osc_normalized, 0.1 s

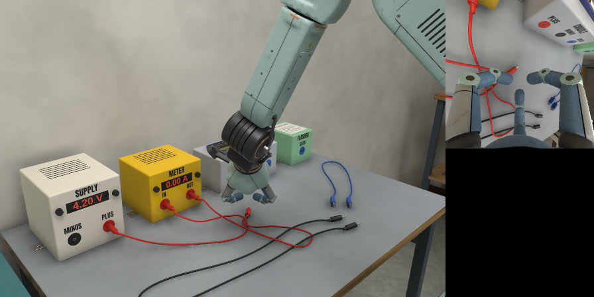R 504 8 66, 42 -45 -79, -35 -88 32, 27, tips 0 -21 132, 19 11 133, -19 11 132. Base. Camera -104 636 514, 69 -62 -36, -67 -74 0

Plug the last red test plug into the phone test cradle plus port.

[-0.002, -0.005, -0.048, 0.031, 0.012, -0.028, 0.61, 0.000, 0.000, 0.000, 0.000, 0.000, 0.000, 0.000, 0.000, 0.000, 0.000, 0.000, 0.000]
